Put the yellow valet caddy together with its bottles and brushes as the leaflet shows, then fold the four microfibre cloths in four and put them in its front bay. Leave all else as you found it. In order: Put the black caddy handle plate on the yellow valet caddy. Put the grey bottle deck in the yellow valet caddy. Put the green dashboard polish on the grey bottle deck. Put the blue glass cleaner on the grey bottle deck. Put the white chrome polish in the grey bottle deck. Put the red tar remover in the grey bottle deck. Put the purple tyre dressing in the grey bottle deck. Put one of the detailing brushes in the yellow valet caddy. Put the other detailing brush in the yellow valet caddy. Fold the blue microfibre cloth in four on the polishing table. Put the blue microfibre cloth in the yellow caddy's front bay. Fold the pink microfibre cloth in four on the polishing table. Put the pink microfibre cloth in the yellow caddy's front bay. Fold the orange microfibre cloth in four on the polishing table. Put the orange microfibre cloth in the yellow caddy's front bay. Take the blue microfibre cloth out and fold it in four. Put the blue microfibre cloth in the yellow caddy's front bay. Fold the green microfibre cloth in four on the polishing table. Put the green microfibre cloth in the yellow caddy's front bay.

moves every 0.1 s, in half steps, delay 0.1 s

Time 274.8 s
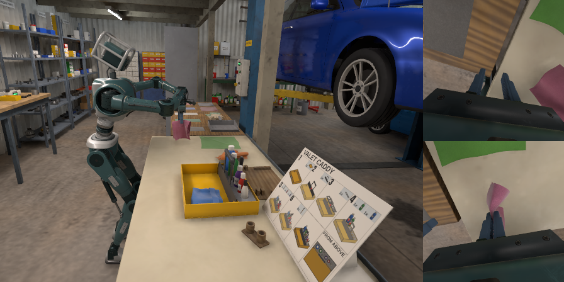C519 R449613681500600500516500401003e436573608 L442622729501600500526500403036e389556781

hold
hold
hold
hold
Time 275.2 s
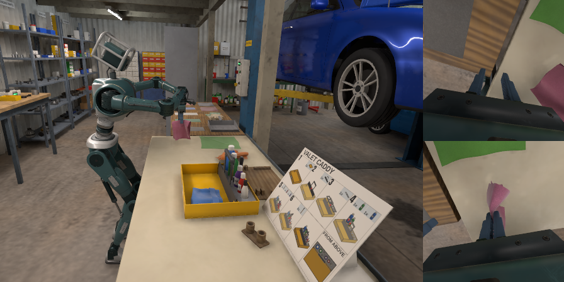C519 R449613681500600500516500401003e436572608 L442622729501600500526499403036e389556781

hold
hold
hold
hold
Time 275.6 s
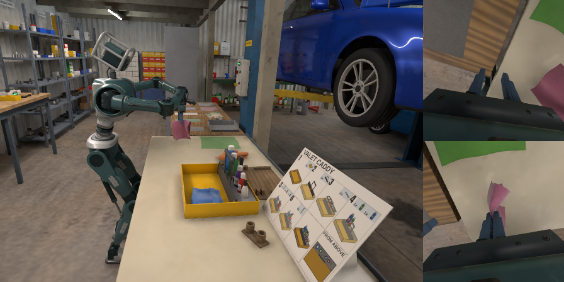C519 R450613681500600500516500401003e436572608 L442622729501600500526499403036e389556781

hold
hold
hold
hold
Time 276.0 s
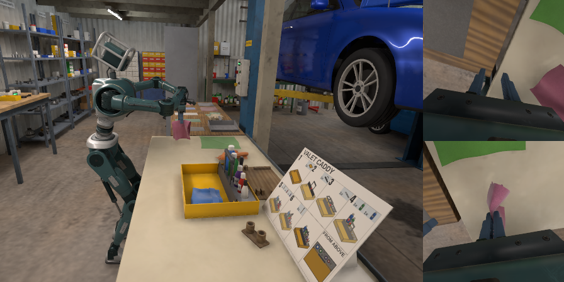C519 R449613681500600500516500401003e436572608 L442622729501600500526499403036e389556781

hold
hold
hold
hold
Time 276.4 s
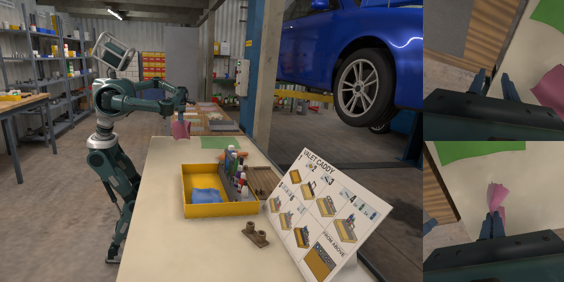C519 R449613681500600500516500401003e436572608 L442622729501600500526499403036e389556781

B500498500
B501495500
B502490500
B503485500
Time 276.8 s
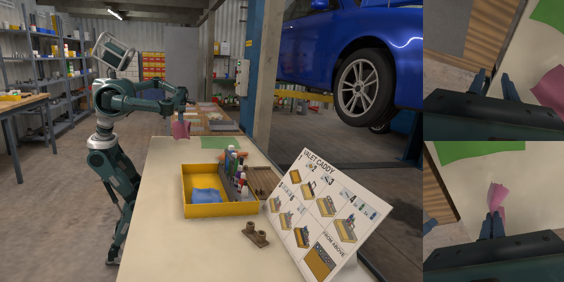C519 R450613680500600500516500401003e436572607 L442622729501600500526499403036e389556780

B504481500
B505477500
B505473500
B506470500
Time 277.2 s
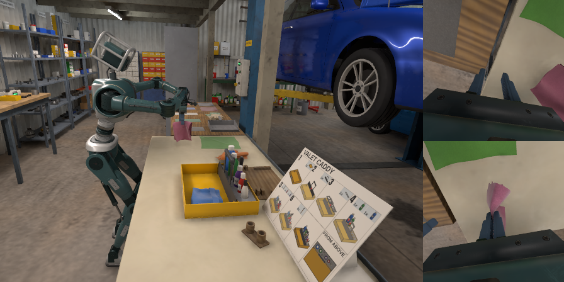C519 R452613673500600500516500401003e439572600 L445622721501600500526499403036e392556773

B506467500
B507465500
B507463500
B508462500
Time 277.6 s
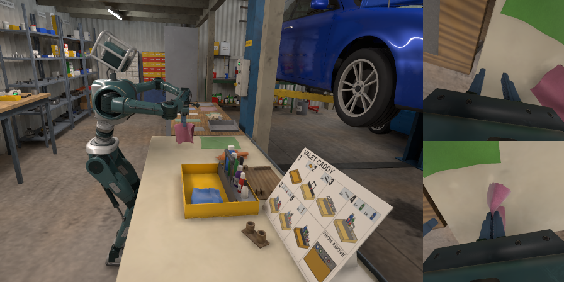C519 R457613660500600500516500401003e444572587 L450622709501600500526499403036e396556760

B508461500
B508460500
B507460500
B507461500
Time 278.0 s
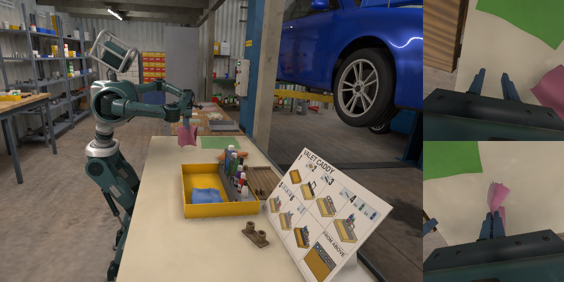C519 R463613645500600500516500401003e449572572 L455622693501600500526499403036e402556745

B507463500
B507465500
B507468500
B506471500
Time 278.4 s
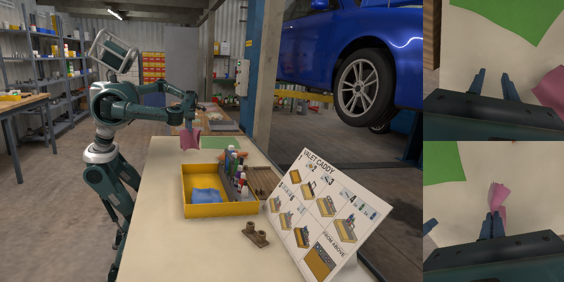C519 R468613629500600500516500401003e455572557 L461622678501600500526500403036e407556730

B505474500
B504477500
B504481500
B503485500
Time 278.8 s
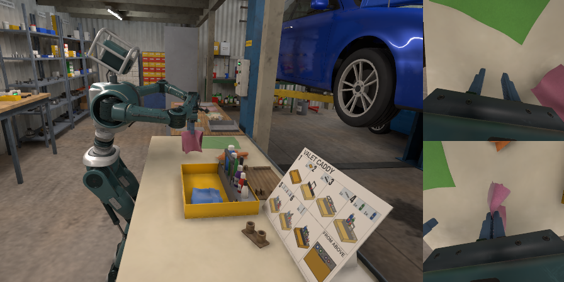C519 R472613619500600500516500401003e459572546 L465622667501600500526500403036e411556719

B502490500
B501495500
hold
hold
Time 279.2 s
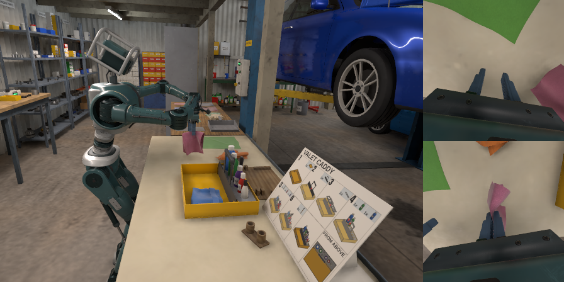C519 R474613614500600500516500401003e461572542 L467622663501600500526500403036e413556715

hold
hold
hold
hold
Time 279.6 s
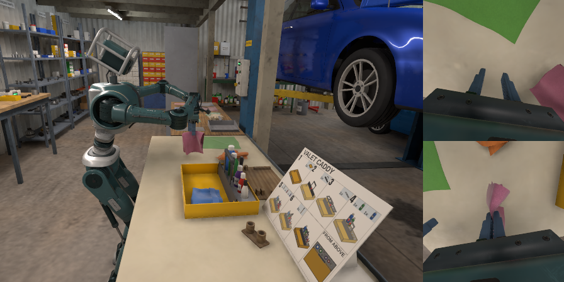C519 R474613614500600500516500401003e461572542 L466622663501600500526499403036e413556715

hold
hold
R506490481
R511478465e501480464
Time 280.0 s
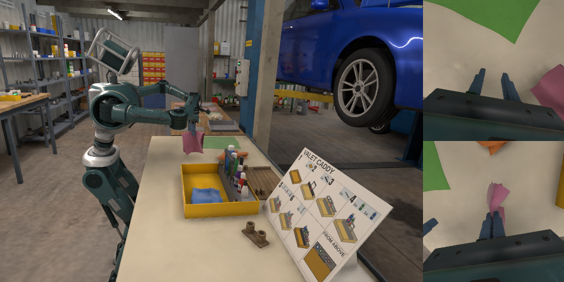C519 R474613614500600500516500401003e461572542 L467622663501600500526499403036e413556715

R514472455e500466454
R514474455e500470458
R514474456e498476460
R514476456e497480464
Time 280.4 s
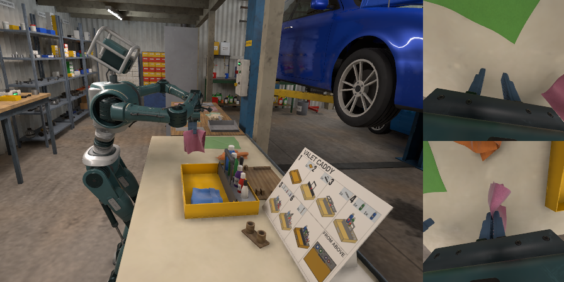C519 R477608606500600500516500401003e460567534 L467622663501600500526499403036e413556715

R514472455e494468458 Le500494500
R513482451e492476457
R511490451e490488455
R511492449
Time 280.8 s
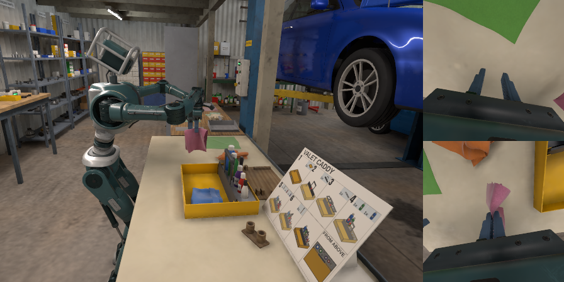C519 R479603596500600500516500401003e459562525 L466622663501600500526499403036e413556715

R511494447
R513494449
R513496449
R511496449
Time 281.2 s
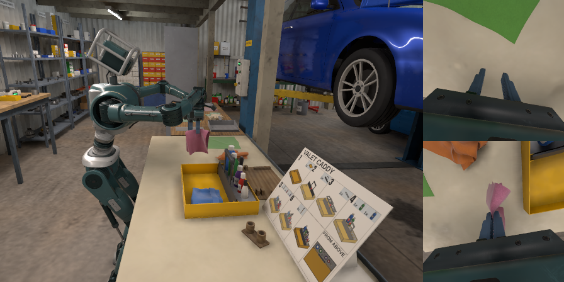C519 R482602586500600500516500401003e457562516 L467622663501600500526499403036e413556715

R511494447
R511494451
R507496469
hold
